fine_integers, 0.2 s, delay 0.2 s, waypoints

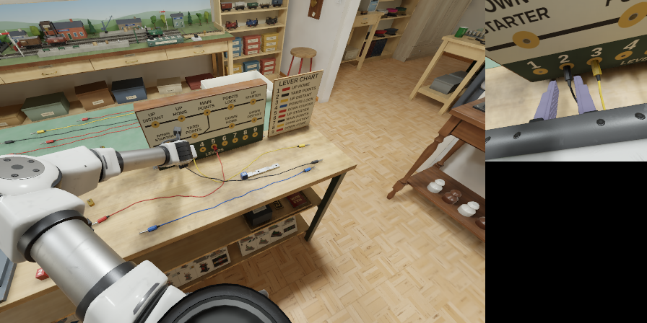R 886 107 85, 68 16 -71, 24 -97 1, 26. Base. Head -12 45. Camera 250 -17 664, 69 -15 -71, -21 -98 0
88565,10655,8538,-28126,-3525,-11578,2560,0,0,0,-2094,7872

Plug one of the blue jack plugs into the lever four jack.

79124,12970,10599,-24514,-10563,-10061,2647,2,-7,1,-2094,7872
